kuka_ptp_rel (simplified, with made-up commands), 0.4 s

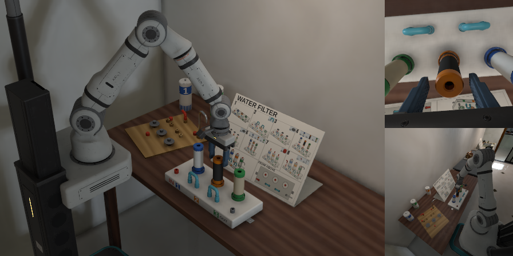R joints 42 31 117 0 33 -42, 406 -307 154, -1 1 -100, -1 100 1, 60. Torso joints 538. Base. Camera -796 -1515 1375, 56 63 -54, 75 -67 0

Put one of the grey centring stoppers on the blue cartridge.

PTP_REL {A1 -2.48, A2 -7.08, A3 0.87, A4 0.00, A5 6.18, A6 2.48}
GRIP(33.7)
